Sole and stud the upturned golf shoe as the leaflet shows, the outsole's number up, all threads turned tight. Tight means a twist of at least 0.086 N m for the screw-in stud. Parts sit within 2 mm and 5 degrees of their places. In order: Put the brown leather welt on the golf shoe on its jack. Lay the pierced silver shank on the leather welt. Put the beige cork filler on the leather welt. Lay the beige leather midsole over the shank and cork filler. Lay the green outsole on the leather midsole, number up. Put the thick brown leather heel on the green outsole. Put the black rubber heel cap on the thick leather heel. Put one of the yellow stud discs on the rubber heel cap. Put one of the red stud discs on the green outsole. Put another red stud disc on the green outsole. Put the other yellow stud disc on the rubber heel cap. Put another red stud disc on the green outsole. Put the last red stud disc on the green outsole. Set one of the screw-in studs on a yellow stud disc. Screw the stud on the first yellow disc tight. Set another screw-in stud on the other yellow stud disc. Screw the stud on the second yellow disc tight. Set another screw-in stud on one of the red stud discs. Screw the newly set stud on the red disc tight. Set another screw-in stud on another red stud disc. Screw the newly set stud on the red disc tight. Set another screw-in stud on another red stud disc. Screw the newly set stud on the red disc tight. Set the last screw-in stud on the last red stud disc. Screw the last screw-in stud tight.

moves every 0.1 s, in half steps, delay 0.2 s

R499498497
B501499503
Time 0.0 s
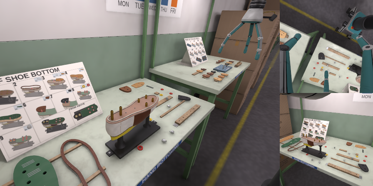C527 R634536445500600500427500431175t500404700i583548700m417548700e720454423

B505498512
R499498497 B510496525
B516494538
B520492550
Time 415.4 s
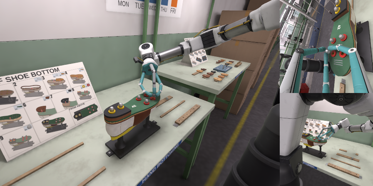C527 R520573388511542410495591542011t500491698i512505699m488506699e600522463

R501500498i493499499m507498498
R501506498t500501500
R501510498m506499498
R501512496t501500500i494499498
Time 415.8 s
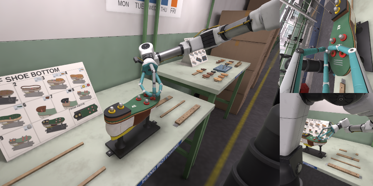C527 R520573389510542410495591542011t500491698i512506699m488506699e600522463

R501510496
R501508496
R503504499i495499499m505498499
R502502501
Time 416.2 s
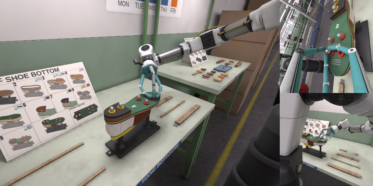C527 R520575389510542410495591542011t500491699i512505699m487506699e599523463

R501502503
R501500504
R501500504m505500498
R500500506
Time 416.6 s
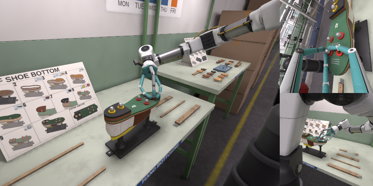C527 R520576389510542410495591542011t500490699i512505699m487505700e599523463

R499500508
R499498510
R499498508i497500499m502500499
Rt500501500i500500499m500499500
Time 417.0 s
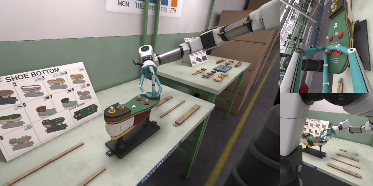C527 R520576391510542410495591542012t500489699i512505699m487505699e599523463

Rt500499500i501500500m498500500
Ri502501500m498501500
Rt500498499i502501500m497502500
Ri503502500
Rt500498500m499501500
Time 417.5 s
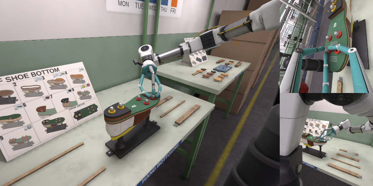C527 R520576392510542410495591542015t500488699i514505699m486505699e599523463

hold
R499494496508500501500t500495500i504503500m498502500
R501488492524498504500t500495500i504504500m498503500e497464516
R500482487542494505500i503505501e489438522
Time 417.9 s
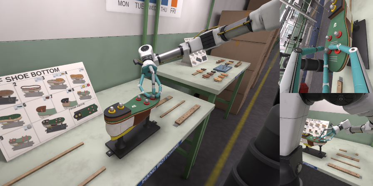C527 R520576392510543410495591542019t500486699i516506699m485507699e599523463

R501478485558486508500t500498501i501504501
R500478481566478511500i499501501
R498480480568470516500i498499500
R498484480566464517500t500501500i498498499m501500500
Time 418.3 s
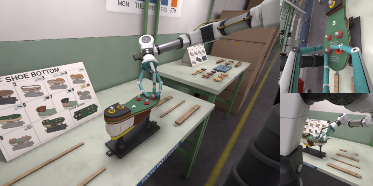C527 R520575391513567427488574566028t500480699i519511700m483509699e596511466

R500488481563458520500t500504499i495497498m505498499
R500492481558452523500t500502500i498499500m501500501
R502496482553448526500t500503499i496498499m503499499
R504498482548446528500t500499501i501500501m499501501
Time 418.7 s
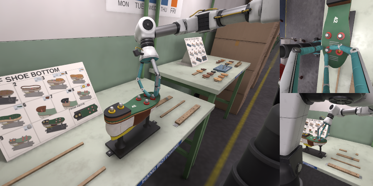C527 R520575390517588456467547582022t500483699i515509699m485509699e587501465

R505500485543444529500
R507500485537446529500
R506502487529450526500e478462489
R505502491521462519500e487472494
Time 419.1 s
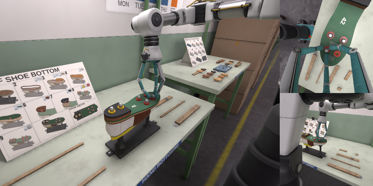C527 R520576390508599490433513573023t500482700i515508700m484509700e576491459

hold
R501498496504492506500
hold
hold
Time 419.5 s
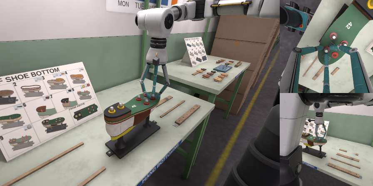C527 R520576390500600500421500561023t500482700i515509700m484509700e574487458

hold
R501500496500456500500
R501500498501412498500
R501500498501378498500
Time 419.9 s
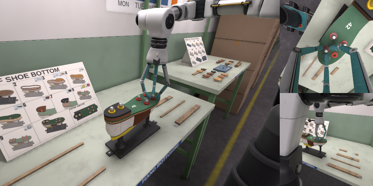C527 R520576390500600500420500560023t500482700i515509700m484509700e574487458

R501498498500370500500
R501498496500368500500
R501496496500374500500t500504500i497499500m503498500e500488500
R501498496502412501500t500506500i495498500m505497500
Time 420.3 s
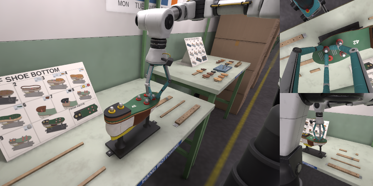C527 R520576390500600500400500497023t500482700i515509700m484509700e573487458

R501498498502454501500t500506500
Rt500502500i496497500m505497500
R501498498i496497500m505497500
R501498496500500500500t500505498i496497498m505497498
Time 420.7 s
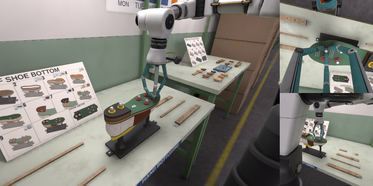C527 R520576390500600500413500451014t500487700i511507700m489507700e573485458

R501498496t500510497i491494496m509495496
Rm508495496
hold
Rt500508497
Rm509494496
hold
R501498496500524500500
R501498496500566500500
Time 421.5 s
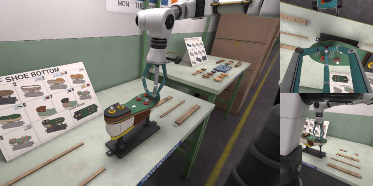C527 R520576390500600500413500451011t500488700i510507700m490506700e573485458

R501498498500608500500
R501498496500630500500
R501498496500636500500
R501498496500636500500
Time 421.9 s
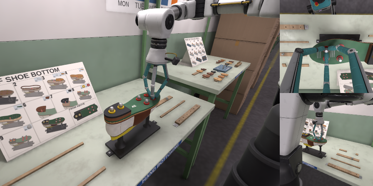C527 R520576390500600500402500479011t500488699i511506699m490507699e573486458

R499498496500638500500
R501498496500638500500e505504504
R501498496502638501500t500507498i490496497m507493497
R501498496502638501500
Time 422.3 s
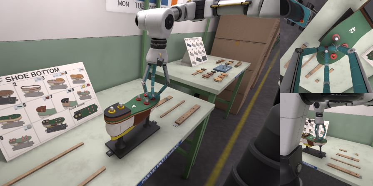C527 R520576390500600500417500556011t500488699i511506699m490507699e574488458

R499498496502638501500
R501498498499638502500
R501498498499638502500
R501498498499638502500
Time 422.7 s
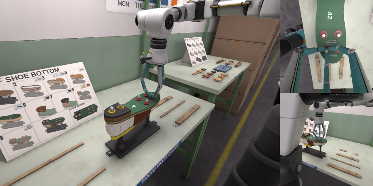C527 R520577390500600500493500600011t500488699i510507700m490507700e574489458

R501498496500638500500e504508501
R501498496500638500500
R501498496500638500500
R501498496500638500500
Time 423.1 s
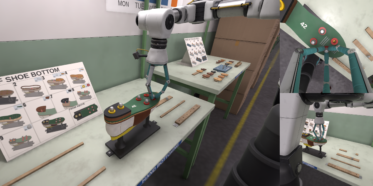C527 R520577390500600500560500580011t500488699i510507700m490507700e574491459

R501498496500638500500e504510501
R501498496500638500500
R501498496500638500500
R501498496500636500500
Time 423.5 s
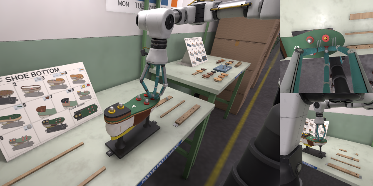C527 R520577390500600500599500511011t500488700i510506700m490507700e575492459

R501498498500636500500e504508501
R501498498500638500500
R501498496500638500500
R501498496500638500500
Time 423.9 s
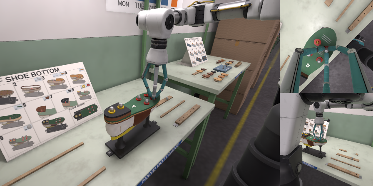C527 R520577390500600500570500429011t500488700i510506700m490507700e575494459

R501498496500638500500
R501498496500638500500e506512502
R501498496500614500500t500503499i495498498m504496498
R501498496500572500500t500501500i501500500m501500500
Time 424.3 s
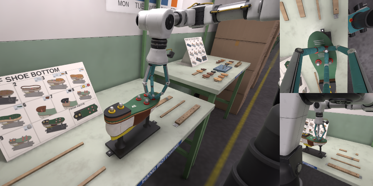C527 R520577390500600500496500400011t500488700i510506700m490507700e575497458

Rt500499500i501501500m499501500
Rt500499500i502501500m499501500
R501498498t500498500i502501500m498501500
Rt500497500i503502500m498501500
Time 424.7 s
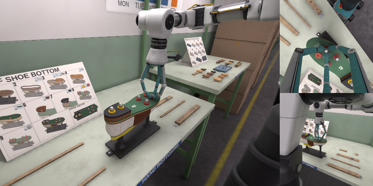C527 R520577390500600500456500410014t500487700i512506700m489507700e576497458

Rm498501500
hold
hold
hold
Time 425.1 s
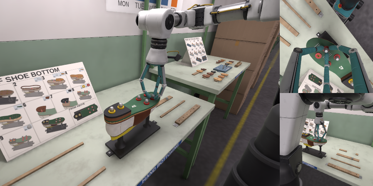C527 R520577390500600500456500410020t500483700i514509700m487509700e576498458

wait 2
R501498498500454500500
R501500498500410500500
R501500498500374500500
R501498496500366500500e499484502
R501498496500364500500
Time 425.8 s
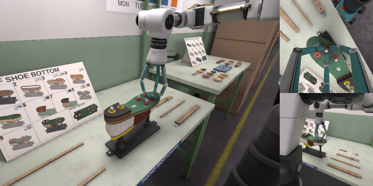C527 R520577390500600500485500401021t500483700i515509700m486509700e576497459

R501496496502362501500
R501498496502362501500
R501498496502362501500
R501498496500362500500
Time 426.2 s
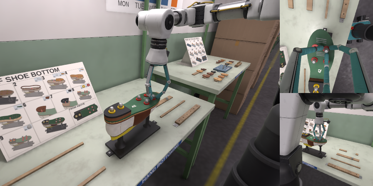C527 R520577390500600500561500421021t500483700i515509700m486509700e575494458

R501498498500362500500e501486503
R501498498500362500500
R501498498500362500500
R501498496500362500500
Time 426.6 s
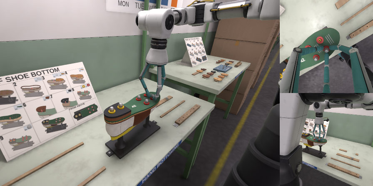C527 R520577390500600500598500480021t500483700i515509700m486509700e575493458

R503498499500362500500
R501498498500364500500
R501498498500364500500e501484503
R501498498502362501500
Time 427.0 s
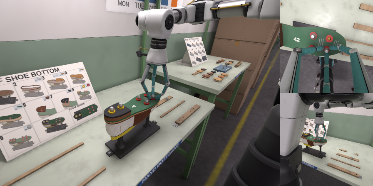C527 R520577390500600500576500565021t500483700i515509700m486509700e574491459

R501498496502362501500
R501498496500362500500
R501498496500362500500
R501498498500362500500
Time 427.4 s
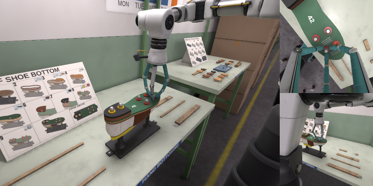C527 R520577390500600500515500599021t500483700i515509700m486509700e574489458

R501498498500362500500
R501498498500362500500
R501498496501362498500
R501498496501362498500e498486499
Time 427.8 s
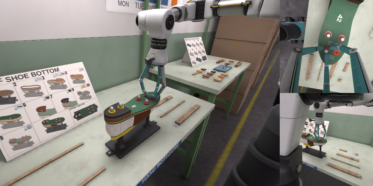C527 R520577390500600500431500572021t500483700i515509700m486509700e574488458

R501498496500362500500
R501498498500364500500
R501498498500370500500t500504500i497498500m503497500
R501498498502408501500t500506500i495497500m505496500
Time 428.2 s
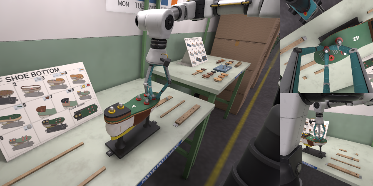C527 R520577390500600500400500499021t500483700i515509700m486509700e574486458

Rt500506500
R501498496t500502500i495497500m505497500
Rt500505498i495497498m505497498
Rt500509496i490494495m511494495
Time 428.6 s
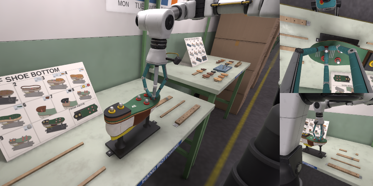C527 R520577390500600500412500452013t500487700i512507700m489506700e573486458

Rt500513495i486491493m516492493
Rm515492493
R501496496500506500500
R501496496500544500500
